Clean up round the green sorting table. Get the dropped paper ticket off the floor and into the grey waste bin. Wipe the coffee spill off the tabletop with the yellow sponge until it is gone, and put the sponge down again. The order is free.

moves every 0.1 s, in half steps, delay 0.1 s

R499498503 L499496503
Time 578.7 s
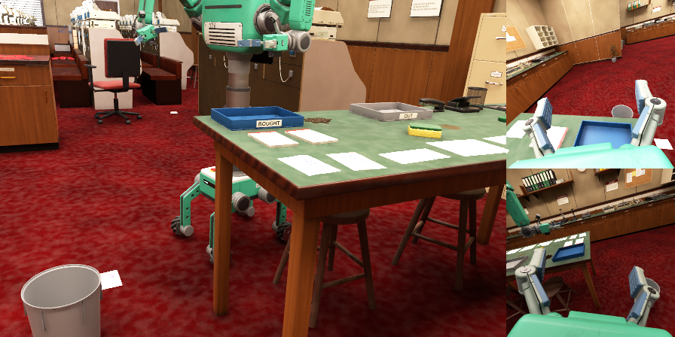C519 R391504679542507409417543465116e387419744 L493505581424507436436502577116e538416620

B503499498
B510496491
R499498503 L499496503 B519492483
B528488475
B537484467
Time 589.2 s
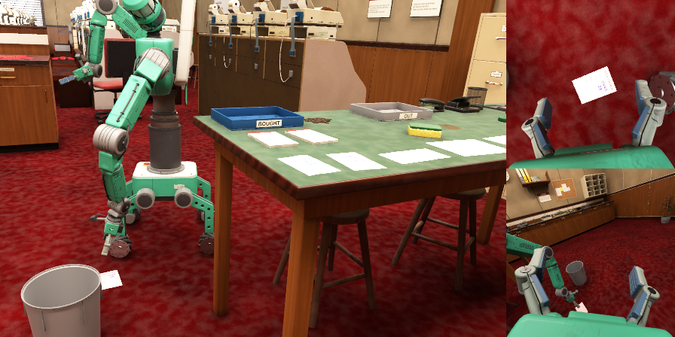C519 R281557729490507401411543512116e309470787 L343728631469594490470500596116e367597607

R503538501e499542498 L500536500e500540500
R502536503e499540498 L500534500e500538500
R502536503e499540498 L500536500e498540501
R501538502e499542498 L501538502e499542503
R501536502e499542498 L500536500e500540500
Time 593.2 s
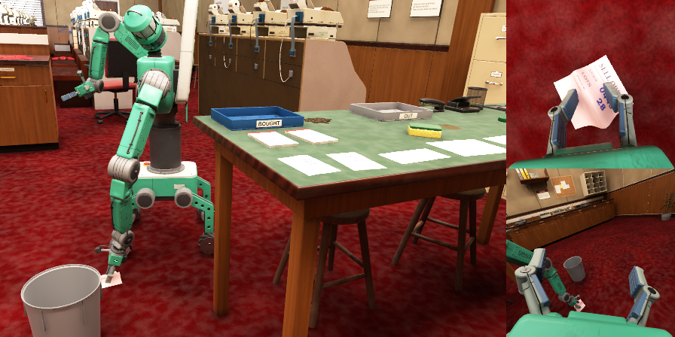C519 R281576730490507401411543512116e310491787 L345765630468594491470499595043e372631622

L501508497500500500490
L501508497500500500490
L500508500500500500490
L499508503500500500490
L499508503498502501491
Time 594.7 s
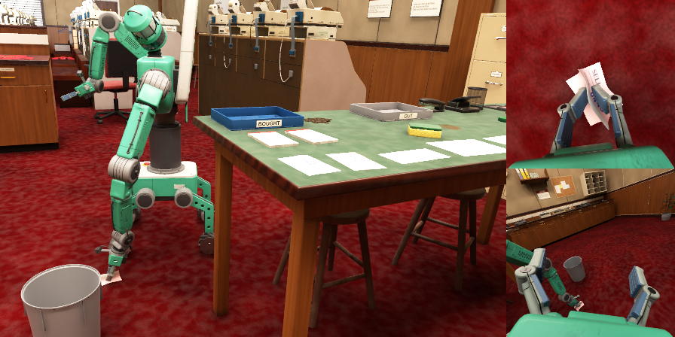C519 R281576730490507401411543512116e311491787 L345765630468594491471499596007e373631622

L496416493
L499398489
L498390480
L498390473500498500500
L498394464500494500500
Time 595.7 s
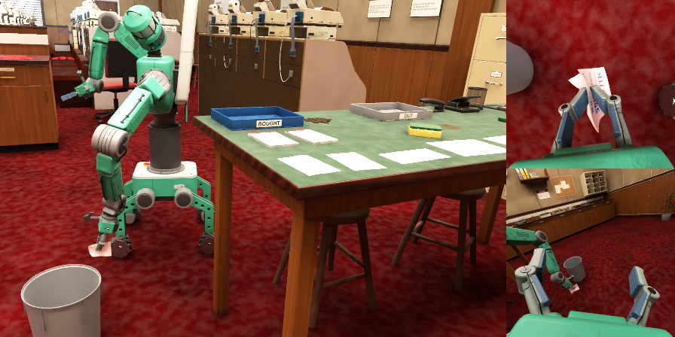C519 R281576729490507401411543512116e310491787 L343715613469594486459500591003e374592585

L496414429498484501500
L494414430498484501500
L496416429500486500500
L494416430500486500500
L494416430498484501500
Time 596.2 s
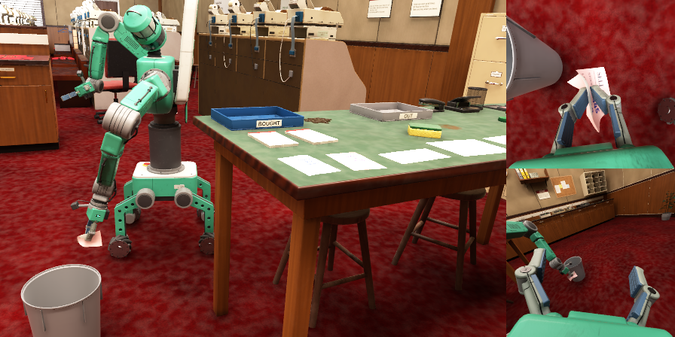C519 R281576729490507401411543512116e310491787 L341693593471594482447500585003e388571575

L496420433498484501500
L497434446500488500500
L496452461500492500500
L498472480
hold
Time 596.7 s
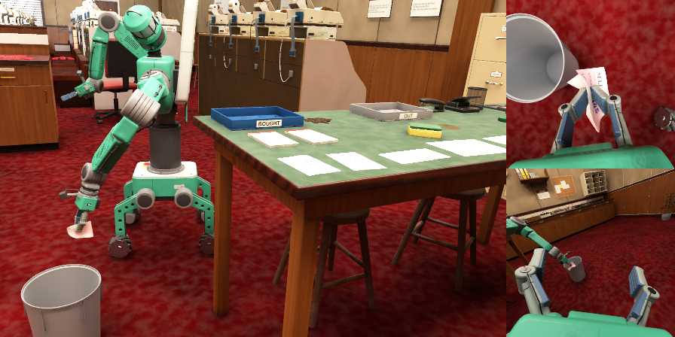C519 R281576729490507401411543512116e310491787 L340676579473594478438500578003e405560574

hold
L500498500
B500501500
B501508501
B503520502
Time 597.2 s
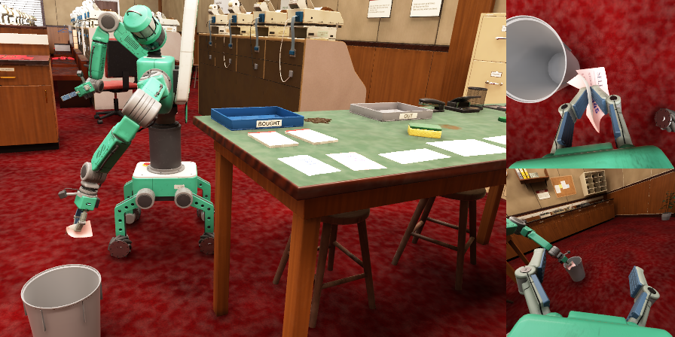C519 R281576729490507401411543512116e310491787 L340676578473594478438500578003e406559574

B505534503
B507546505
R503496489 B509555506
B509558506
B509558506
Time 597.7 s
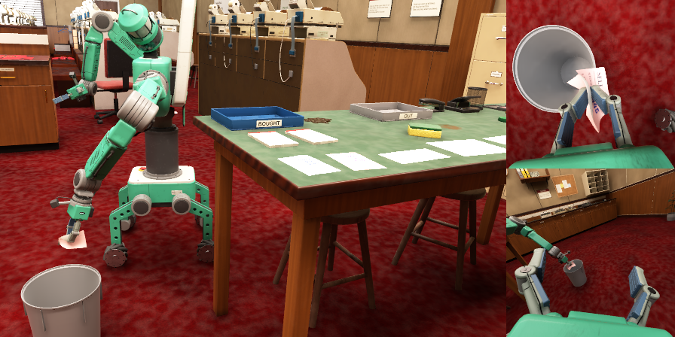C519 R281576704492507401411543511116e310490766 L342676554473594478437500577003e408560555

B508553506
B507545506
B505534505
B503522503
B501509501
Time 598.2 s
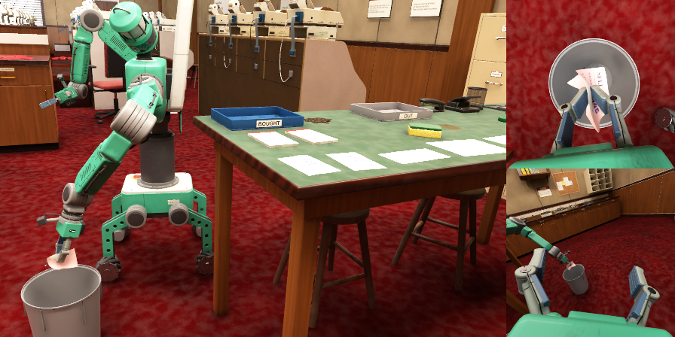C519 R282576677493508401410543509116e309491737 L346677528473594478435500576003e413559527

hold
hold
hold
hold
L503502498
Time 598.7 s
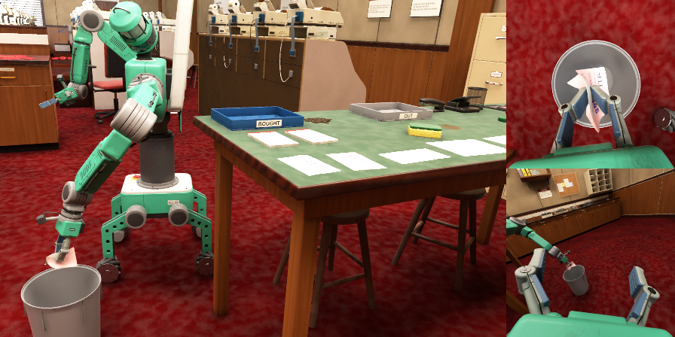C519 R282576676493507400410544509116e309491735 L346675527473594477435500576003e413559526

hold
hold
hold
hold
L497498499
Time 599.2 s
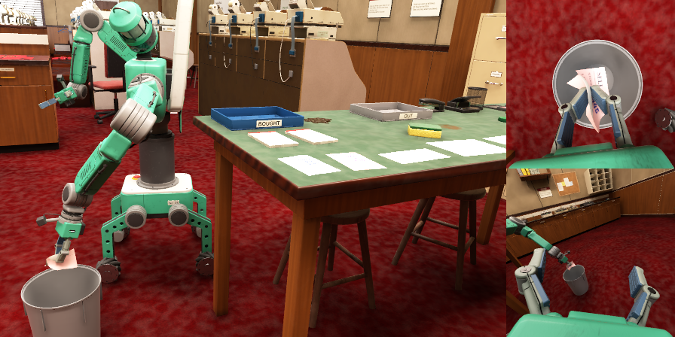C519 R282576675494507400410543509116e309491734 L347676526473594477435500576003e413559525

L484508493
L471522486
L479546491500502500500
L494568497
L500578500
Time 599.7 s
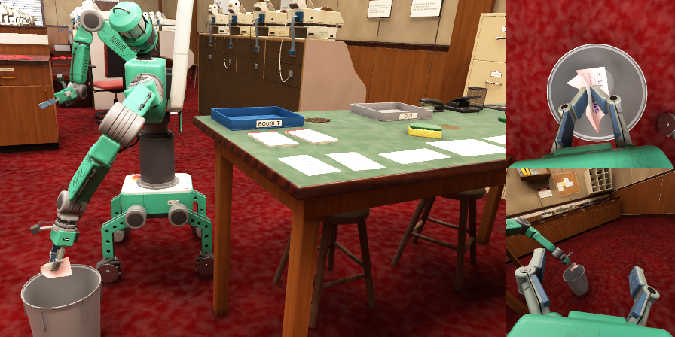C519 R282576675493507400410543509116e309491734 L343684524473594477436500576003e405562525

L501580502
L499580503
L499578503
L501578502
L501576502
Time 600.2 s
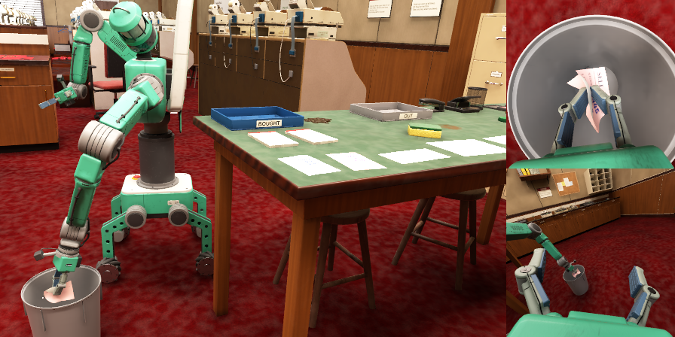C519 R282576675493507400410543509116e310491734 L342708524474594477435500576003e388576527

L501564502
L501548502
L500524500
hold
L500496500
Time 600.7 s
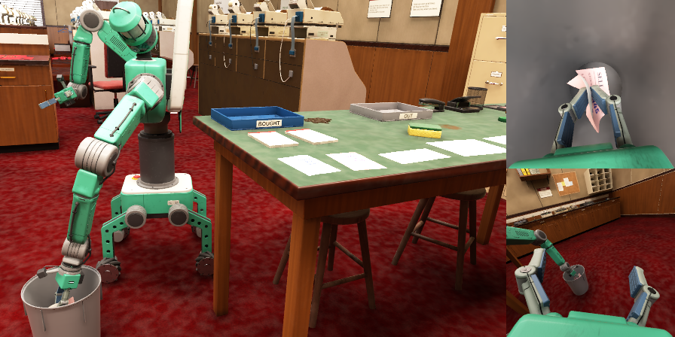C519 R282576675494507400410543509116e310491734 L343722525474594477435500576003e382590533

hold
L500496500500500500540
L500494500500500500540
L502494499500500500540
L502496499500500500540
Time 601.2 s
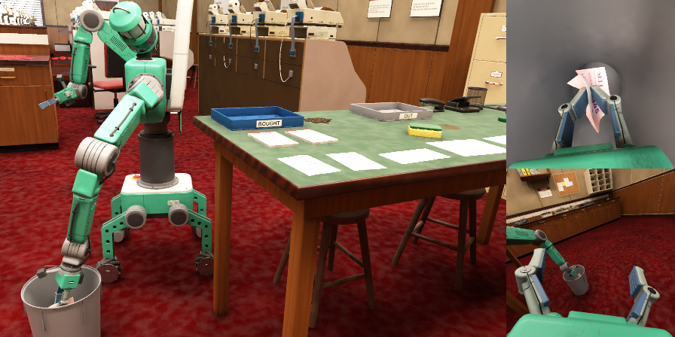C519 R282576675494507400410543509116e309491734 L342722525474594477435500576003e382590533

L500496500500500500540
L499496503500500500540
L501496502500500500523
L500496500
L500492500
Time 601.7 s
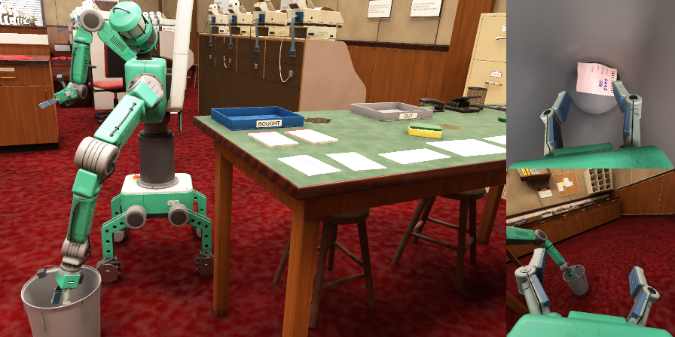C519 R282576675494507400410543509116e309491734 L343722525474594478435500576068e382590533

L502466503
L506434506
L508408509
L509396511
L509390508
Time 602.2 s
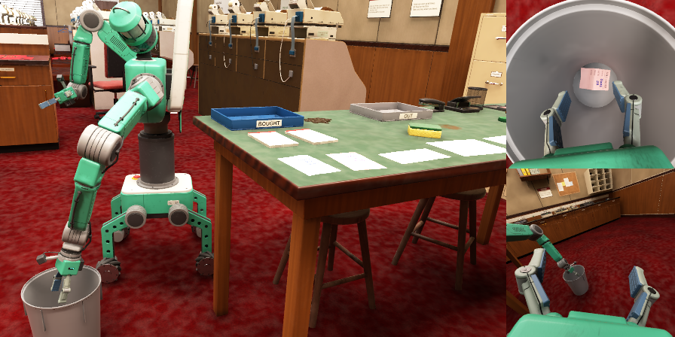C519 R282576675494507400410543509116e309491734 L344707526474594477435500576068e387579528

L512388505500498500507
L519394496500496500500
L523404487500492500508
L520424482500480500500
L517442481500468500509
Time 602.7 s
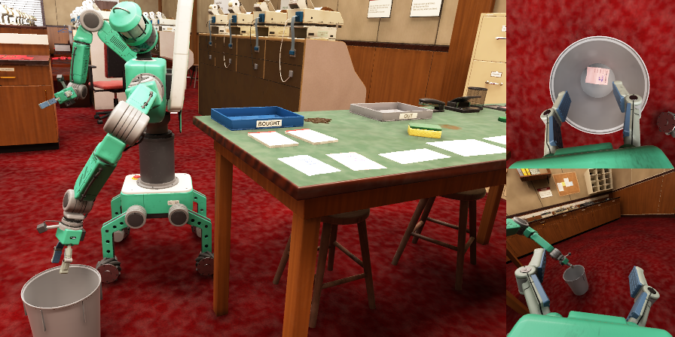C519 R282576675494507400410543509116e309491734 L347681525474594477433500574069e409561525

L519446477500462500500
L524442473498462501500
L525438467498462501500e543482507
L527438466500462500500e543482510
L529436465500462500500e544486512
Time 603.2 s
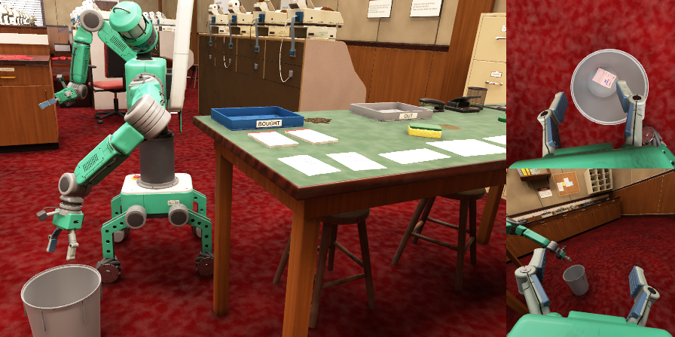C519 R282576675494507400410543509116e309491734 L354664517484594469411500545077e423556527

L526436465498462501504e541488511
L528436464498462501500
L529436465500464500500
L527436466500464500500
L527436466499462498500
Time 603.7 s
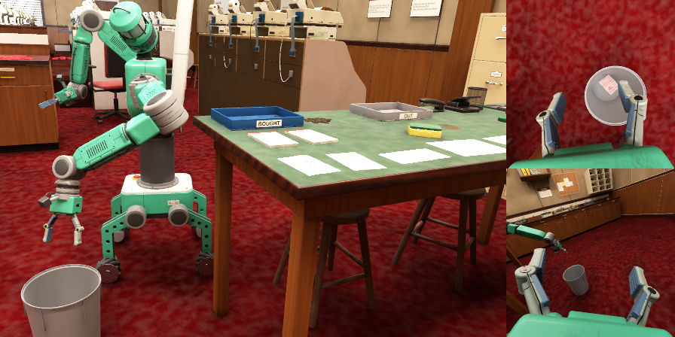C519 R282576675494507400410543509116e309491734 L360649508495594466401500514082e435553531

L529436465499462498500
L529438465500462500500
L529436465498462501500
L527436466497464499500e507496505
L527436466499462498500e502492503
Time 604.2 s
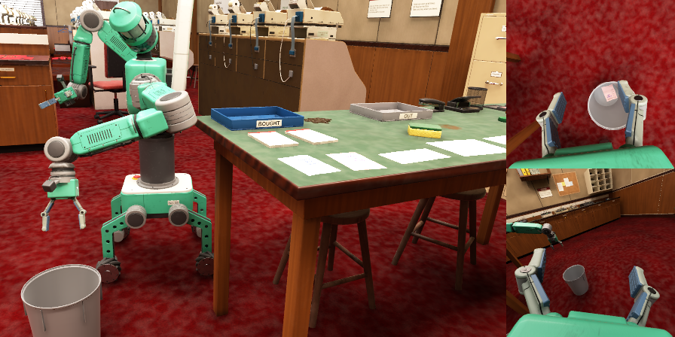C519 R282576675494507400410543509116e309491734 L369631498508594466403500475081e442553535

L527436466500462500500
L529436465500462500500
L529436465497462499500
L528438468497464499500
L526440469500464500500
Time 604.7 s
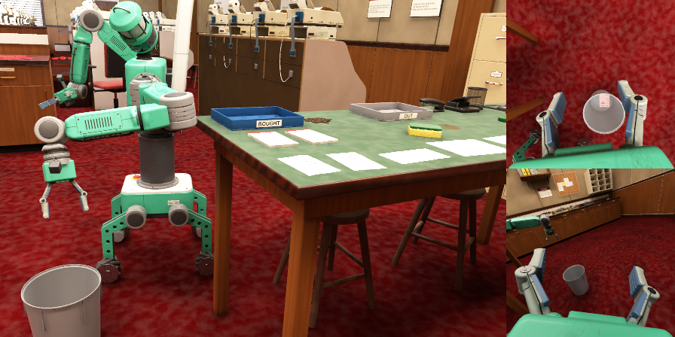C519 R282576675494507400410543509116e309491734 L375615489519594471416500445081e443552535

L522448474500470500500
L515460482499478498500
L509478492
hold
hold
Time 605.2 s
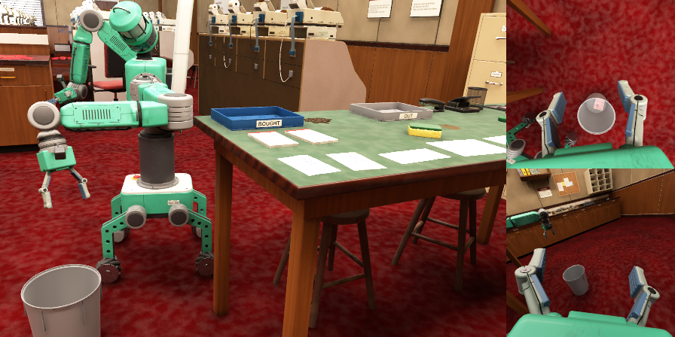C519 R282576675494507400410543509116e309491734 L380604482526594476432500427081e441553534

L501496502500500500500
hold
R501492502 L501492502e495488499
R501484502e502488496 L501484502e496482498
R501476502e501478497 L501474502e496480498
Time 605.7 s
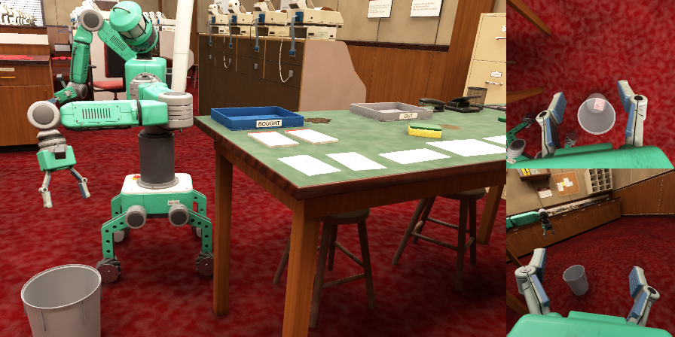C519 R282575675493507400410543509116e309490734 L380604482526594476432500427082e441552534

R501468502e501470497 L501466502e496472498
R501460502e501464497 L501460502e496464498
R502454503e503456498 L501452502e496460498
R502446503e508452498 L501444502e496458498
R501448502e508454498 L501446502e496458498
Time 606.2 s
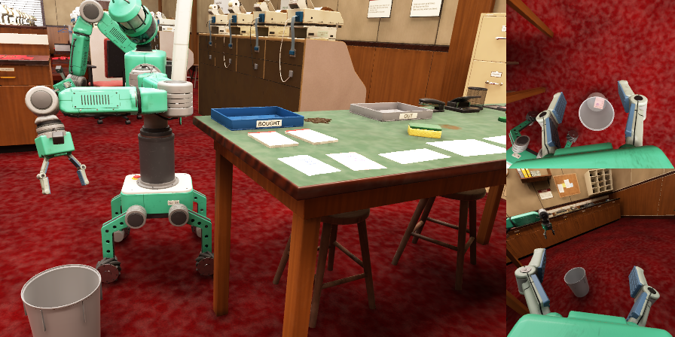C519 R282565675493507400410543509116e310481735 L380593482526594476432500427082e441543534

R503456501e503458498 L501454502e496462498
R501462502e498464497 L501462502e496464498
R501460502e498462497 L501460502e496460498
R501458502e500460496 L501456502e497458499
R501456502e502458496 L501452502e497460499
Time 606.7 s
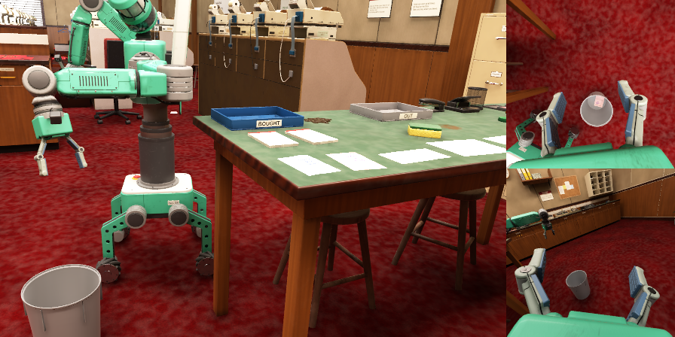C519 R282554675493507400410543509116e311469735 L380583482526594476432500427082e441532534

R502458503e501460497 L501456502e497460499
R502460503e498462497 L501458502e497460499
R501456502e500460496 L502456503e497460499
R501452502e502456496 L502452503e497458499
R503456501e501458497 L501456502e496458498
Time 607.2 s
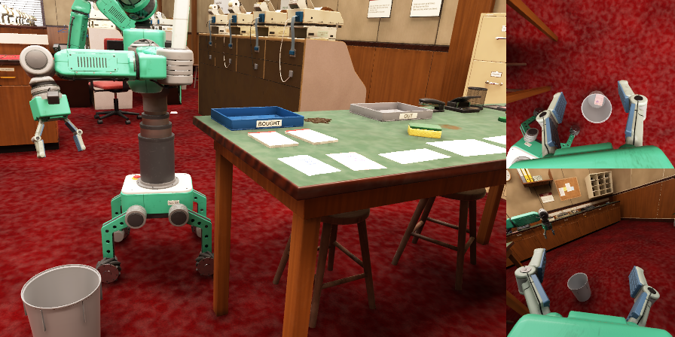C519 R282542675493507400410543509116e311458735 L380570482526594476431500427081e441521534

R502456503e501460497 L501456502e496458498
R501458502e500462496 L501456502e496460498
R501458502e500460496 L501454502e496460498
R501456502e501460497 L501454502e496458498
R502456503e501460497 L501456502e496460498
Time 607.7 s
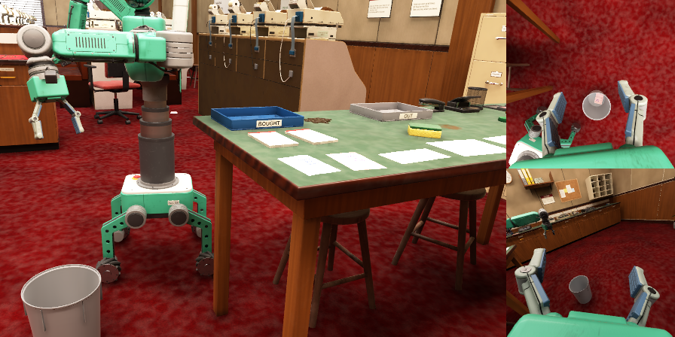C519 R282530675493507400410543509116e311447735 L380559482526594476432500427082e441509534

R502456503e501460497 L502456503e497460499
R502460503e500462496 L502458503e497460499
R501458502e500462496 L501456502e496460498
R501456502e501458497 L501454502e496460498
R501456502e501458497 L501454502e496458498
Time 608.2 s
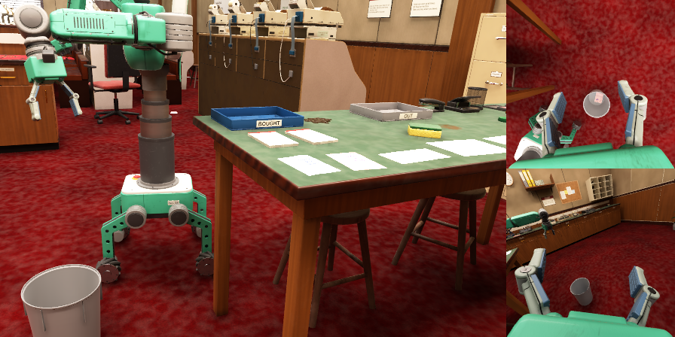C519 R282519675494507400410543509116e311436735 L380547482526594476432500427082e441498534

R502458503e500460496 L502456503e496460498
R502460503e499462494 L502460503e496460498
R501464502e494466494 L501464502e496458498
R501472502e493474495 L501472502e496464498
R502482503e497484495 L501480502e496478498
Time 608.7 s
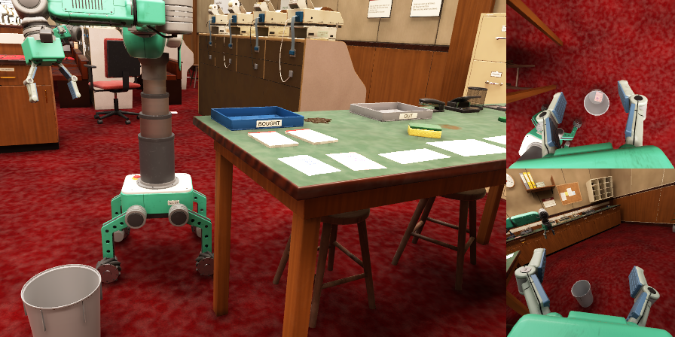C519 R282509675494507400410543509116e310425735 L380537482526594476432500427081e441487534

Re501494497
hold
L502494503
R501494502
hold
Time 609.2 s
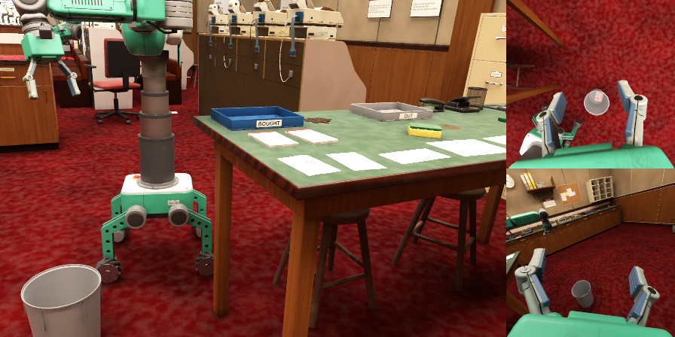C519 R282508675493507400410543509116e309423735 L380536482526594476431500427082e441484534

hold
B497500501
B492500503
B486500505
B479500507
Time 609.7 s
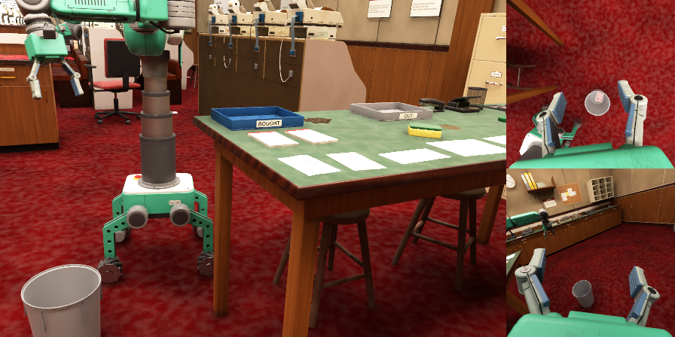C519 R284508675494507400410544508116e311423735 L383536482526594476432500427081e444484535

B473499509
B467499511
B462498513
B457498515
B452498517
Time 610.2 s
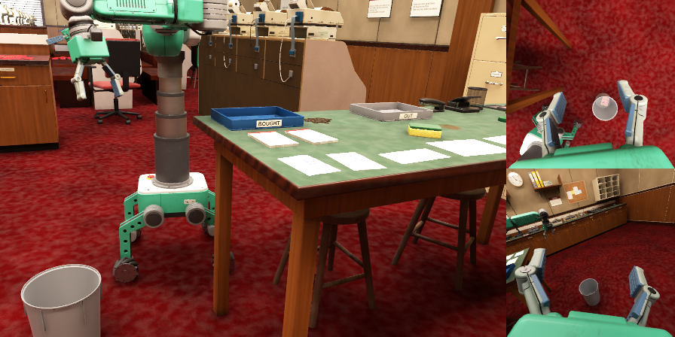C519 R302508674498507400410543505116e324422735 L409536486527594477435500424081e465484541

B447498518
B443498520
B440498521
B436497522
B434497523
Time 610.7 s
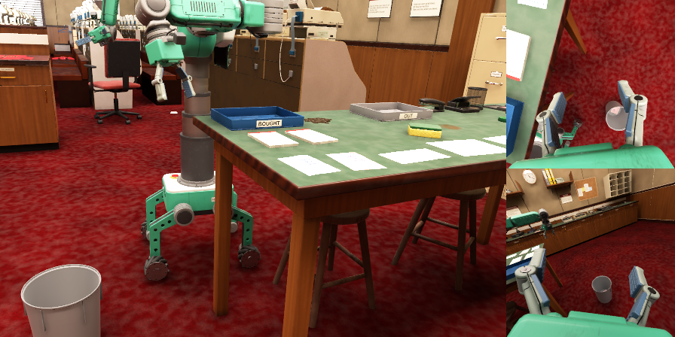C519 R333508675506507400410543498116e350423738 L454536496529594479441500419081e504484554

B432497524
B430496525
B428496525
B428497525
B428497525
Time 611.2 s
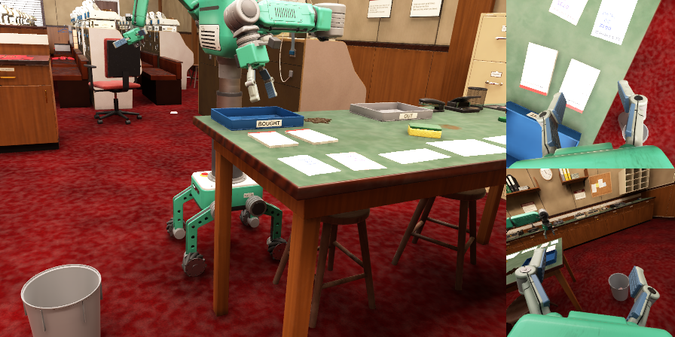C519 R368508680514507401410543490116e382423744 L503536511530594482448500415081e553484575

B428496525
B429496525
B431497524
B433497523
B435497523
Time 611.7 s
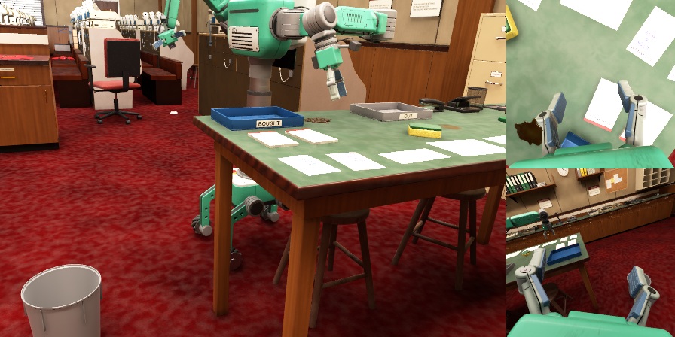C519 R410508689524507403412543481116e415423753 L563536535532594485457500410081e601484601

B439497522
B442498520
B446498519
B451498518
B456498516
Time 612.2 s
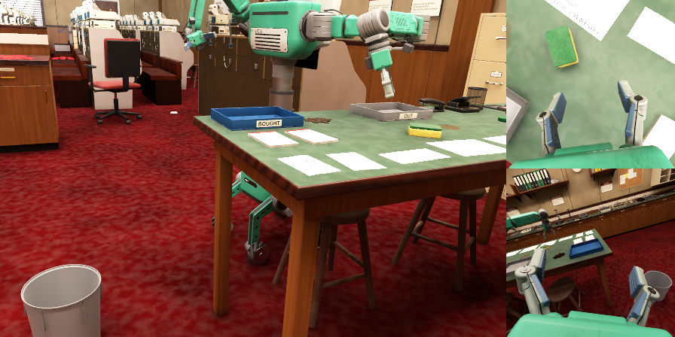C519 R439508698531507405414543475116e442423763 L602536555533594487464500407081e639484627

B460498514
R499498503 B465499512
B472499510
B477499508
B483499505
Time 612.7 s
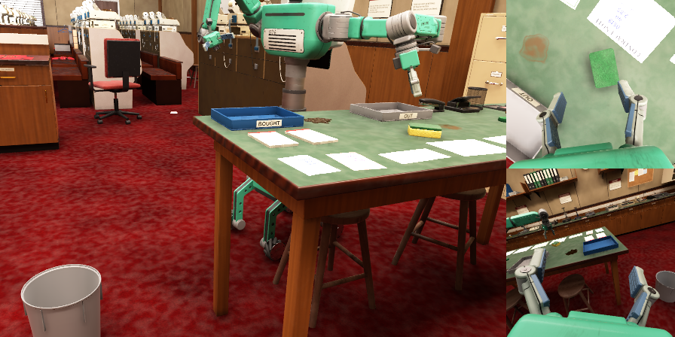C519 R460507706536507407415543470116e458423770 L630536573533594489469500405081e662484645

B490500503
B496500502
hold
hold
hold
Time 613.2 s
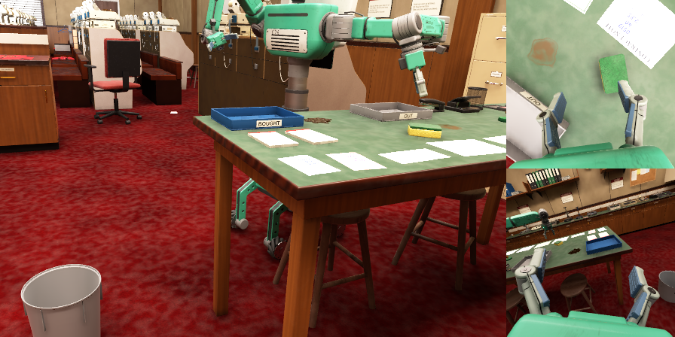C519 R463508707537507407415543469116e462423772 L635536575534594490470500405081e668484649

hold
L503516485500502500500
L505540460
L508558445499504498500
L509566439499506498500
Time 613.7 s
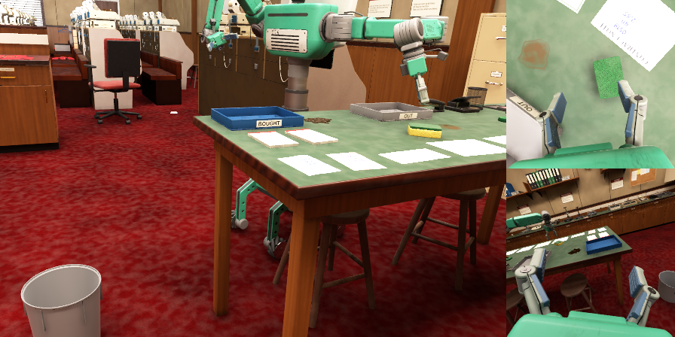C519 R463508707537507407415543469116e462423772 L635542569534594490469501405081e665484646

L507566452497504499500
L505564472497502499500
L501556490497502499500
L500544500
L499522503
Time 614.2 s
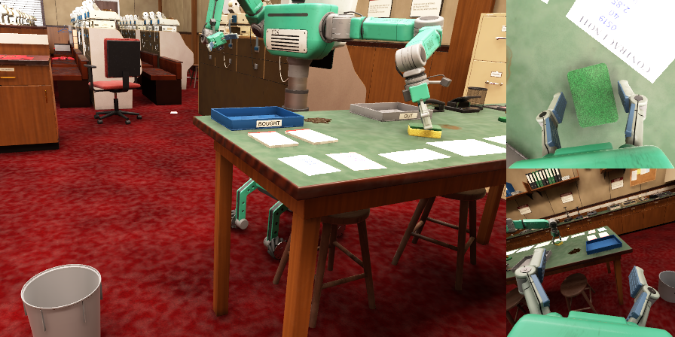C519 R463508707537507407415543469116e462422772 L637561560535593488466500406082e658486638

L502504503
hold
L502496503500500500460
L499496503500500500460
L499496503500500500460
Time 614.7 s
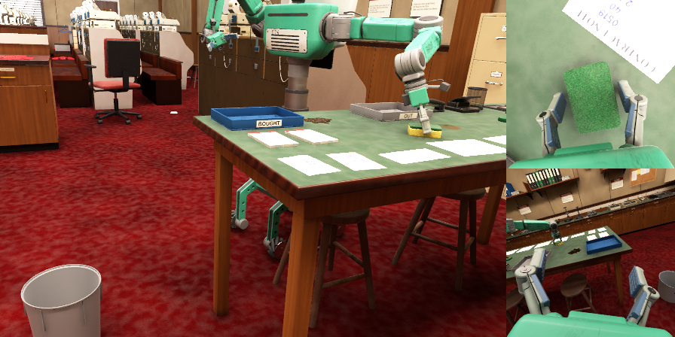C519 R463508707537507407415543469116e462422773 L637563560534593488466500406081e658486638

hold
hold
L499494503500500500472
hold
L501498502
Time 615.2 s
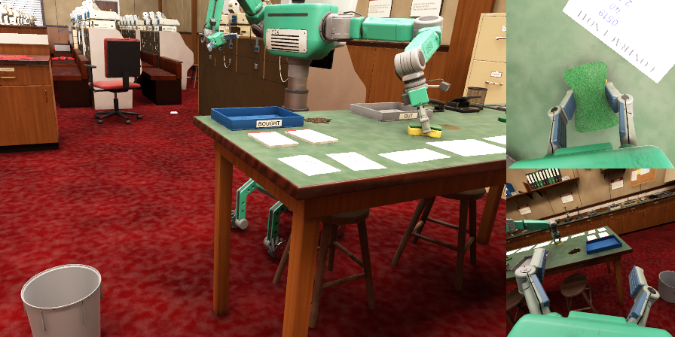C519 R463508707537507407415543469116e462422773 L637563560535593488466500406043e658486638

hold
hold
hold
hold
L495468507
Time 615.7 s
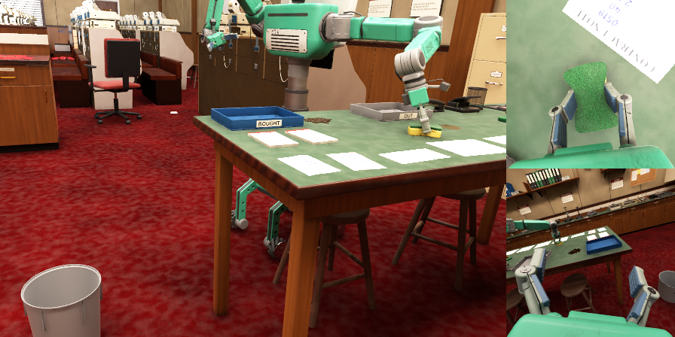C519 R463508707537507407415543469116e462422772 L637563560534593488466500406040e657486638

L486440512
L469432522498506501500
L453440531498514501500
Re504500495 L446462538500524500500e507492508
L439482542502532499500e506490506
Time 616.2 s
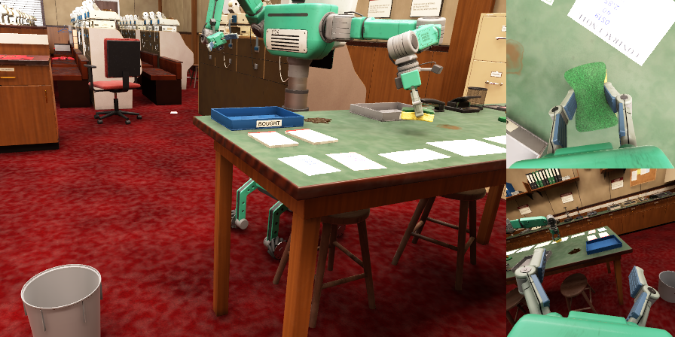C519 R463508707537507407415543469116e462422773 L631550564533593485461499408040e661486641

L430494547502536499500
L423496551501536502500
L420496553501536502500
L419496556501538502500
L419498556500538500500
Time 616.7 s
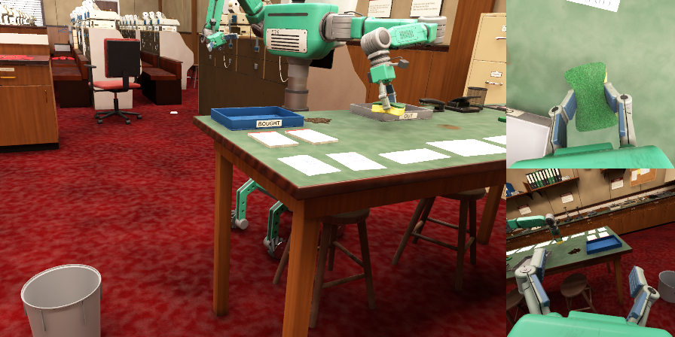C519 R463508707537507407415543469116e462422772 L609548578526593474431500428040e662485642

L418498554500536500500
L418498554501536502500
L419496556501536502500
L421496555500536500500
L423498551500536500500
